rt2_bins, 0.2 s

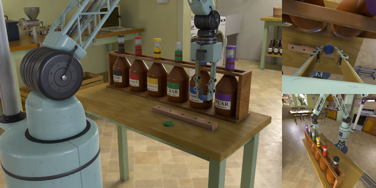R 765 -65 133, 1 0 -100, 4 -100 0, 44. Camera -404 -779 586, 68 66 -32, 69 -73 -3

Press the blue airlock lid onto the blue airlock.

0 134 133 164 128 128 130 206
